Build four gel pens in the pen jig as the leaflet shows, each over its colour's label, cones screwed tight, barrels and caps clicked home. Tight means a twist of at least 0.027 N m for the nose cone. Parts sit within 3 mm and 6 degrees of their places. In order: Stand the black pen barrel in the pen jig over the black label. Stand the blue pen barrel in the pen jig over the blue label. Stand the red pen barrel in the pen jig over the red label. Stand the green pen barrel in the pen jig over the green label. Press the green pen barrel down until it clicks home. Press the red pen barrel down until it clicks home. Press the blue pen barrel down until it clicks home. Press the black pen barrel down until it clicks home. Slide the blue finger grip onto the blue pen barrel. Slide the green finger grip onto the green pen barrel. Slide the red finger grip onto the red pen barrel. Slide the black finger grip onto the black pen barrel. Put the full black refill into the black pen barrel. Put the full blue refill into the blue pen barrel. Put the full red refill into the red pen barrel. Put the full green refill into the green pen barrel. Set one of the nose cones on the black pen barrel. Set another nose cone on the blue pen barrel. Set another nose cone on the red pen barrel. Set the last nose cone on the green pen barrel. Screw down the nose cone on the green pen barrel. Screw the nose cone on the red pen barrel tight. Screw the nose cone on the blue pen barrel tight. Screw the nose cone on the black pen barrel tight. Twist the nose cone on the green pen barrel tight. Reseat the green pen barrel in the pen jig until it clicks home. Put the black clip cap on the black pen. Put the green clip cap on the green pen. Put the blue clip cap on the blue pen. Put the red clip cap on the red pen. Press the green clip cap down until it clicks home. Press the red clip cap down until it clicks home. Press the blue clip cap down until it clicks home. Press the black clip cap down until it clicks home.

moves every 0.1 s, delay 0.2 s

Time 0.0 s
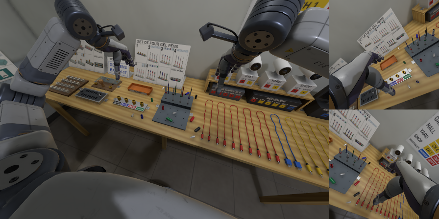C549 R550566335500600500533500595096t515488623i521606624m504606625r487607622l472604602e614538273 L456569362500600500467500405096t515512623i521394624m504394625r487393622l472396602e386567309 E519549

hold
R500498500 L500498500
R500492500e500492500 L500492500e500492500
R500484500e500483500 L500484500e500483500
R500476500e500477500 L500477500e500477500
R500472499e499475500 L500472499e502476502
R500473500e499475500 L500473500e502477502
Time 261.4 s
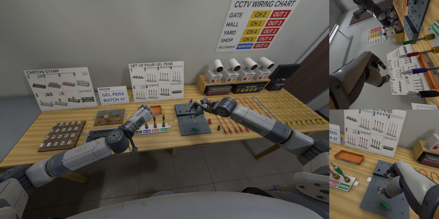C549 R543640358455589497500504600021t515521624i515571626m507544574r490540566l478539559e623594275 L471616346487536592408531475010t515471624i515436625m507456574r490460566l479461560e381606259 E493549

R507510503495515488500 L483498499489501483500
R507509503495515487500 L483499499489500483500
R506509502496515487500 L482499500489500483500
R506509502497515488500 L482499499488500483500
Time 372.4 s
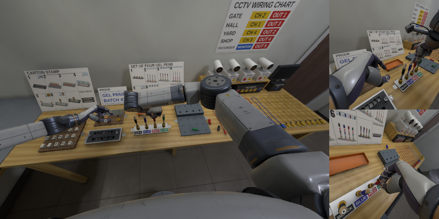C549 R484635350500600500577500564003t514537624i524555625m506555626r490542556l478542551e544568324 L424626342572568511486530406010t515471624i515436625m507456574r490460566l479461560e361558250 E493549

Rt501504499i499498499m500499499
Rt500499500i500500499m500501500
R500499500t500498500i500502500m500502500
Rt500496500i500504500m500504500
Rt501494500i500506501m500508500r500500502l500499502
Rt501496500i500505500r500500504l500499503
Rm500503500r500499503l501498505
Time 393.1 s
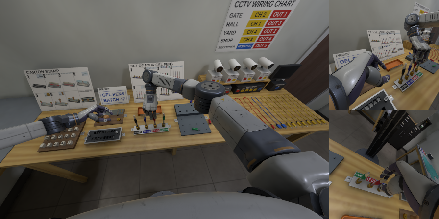C549 R484634351498600499517499401017t515531625i524562625m506563625r490540566l479539559e534572322 L424625342572568511486530406010t515471624i515436625m507456574r490460566l479461560e361558249 E493549

hold
R501499502
Re498495500
hold
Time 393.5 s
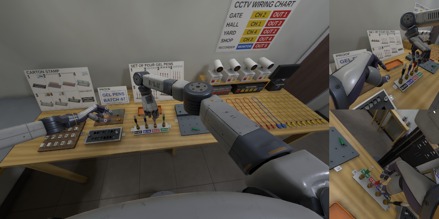C549 R484634351499600499539499408017t515531625i524562625m506563625r490540566l479539559e529571320 L424625342572568511486530406010t515471624i515436625m507456574r490460566l479461560e361558250 E493549

hold
hold
hold
hold
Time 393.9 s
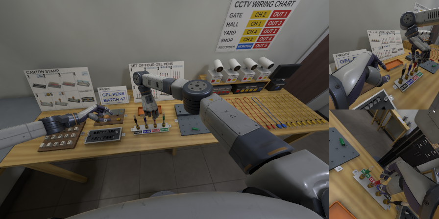C549 R484634351500600500538500408017t515531625i524562625m506563625r490540566l479539559e528570320 L424625342572568511486530406010t515471624i515436625m507456574r490460566l479461560e361558250 E493549

R501501500
hold
hold
hold
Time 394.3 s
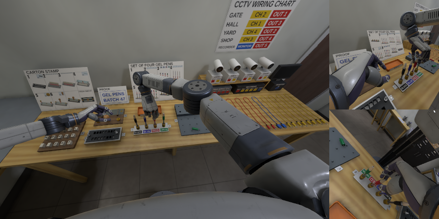C549 R484634351500600500538500408017t515531625i524562625m506563625r490540566l479539559e528570320 L424625342572568511486530406010t515471624i515436625m507456574r490460566l479461560e361558249 E493549

Rt500506500i500496500m500495500
hold
Rt500506500i500496500m500495500
Rt500505500i500496500m500495500
Rt500501500i500496501m500495500
Ri500495500m500500499
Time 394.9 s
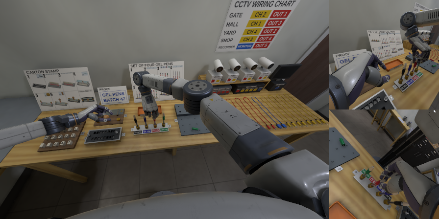C549 R484634351500600500538500408007t515536625i524558625m506559626r490540566l479539559e528570320 L424625342572568511486530406010t515471624i515436625m507456574r490460566l479461560e361558249 E493549

Rt501506498i499499499m500498498
Rt501514495i499497497m500494497r500501498l500500498
Rt502517494i498496497m500492497r500500497
Rt501515495i499494498r500500497l501500497
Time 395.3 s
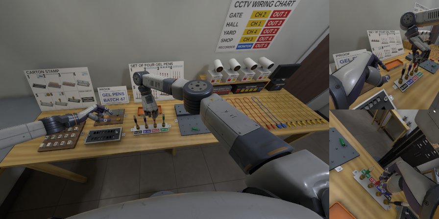C549 R484634351500600500538500408005t515536625i524555626m506557625r490540566l479539559e528570320 L424625342572568511486530406010t515471624i515436625m507456574r490460566l479461560e361558250 E493549

Rt501514496r500500497
Rr500500497l501501498
R500500500501510500500r500500497l500500498
R500500500501531500500
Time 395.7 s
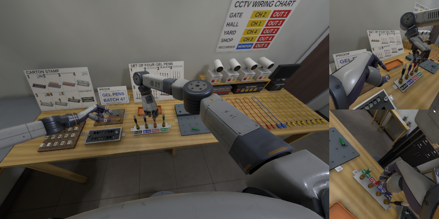C549 R484634351500600500538500408003t515539625i524555625m506557626r490540562l479539556e528570320 L424625342572568511486530406010t515471624i515436625m507456574r490460566l479461560e361558249 E493549

R501501500500548500500i498495498r500501497l500500498
R502501501499556501500t501514495m499491496l500501498e556507509
R502500500500557501500t501516494i498494498m499490496r500501498l500501498
R501500500500558501500t502518493i499493498m499489495r500501498
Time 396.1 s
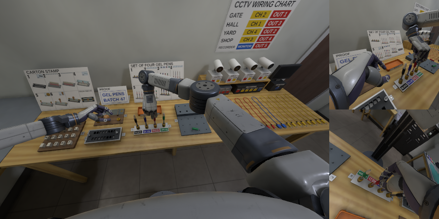C549 R484634351501600500492500400003t515539625i524555625m506557626r490540558l479540553e543572323 L424625342572568511486530406010t515471624i515436625m507456574r490460566l479461560e361558250 E493549

R500500500500557501500t502518493i499492497m500488494l500501499e566504497
R501500500500557501500r499501499l500501499
R501500499500556501500r499502499l500501499e554491493
R500500499500552501500e543483493
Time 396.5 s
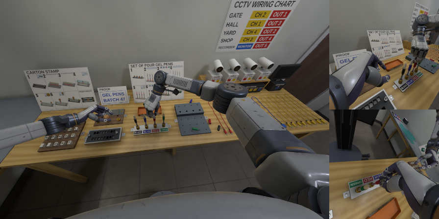C549 R484634351501600500430501429001t515540624i524555625m506557626r490541557l478541552e562574323 L424625342572568511486530406010t515471624i515436625m507456574r490460566l479461560e361558250 E493549

R499500500501547501500e527461498
R499500500501538501500t505515494i498495498e510451502
R500500500500530500500t506512496i498498499m498489495e499450502
R500500500500526500500
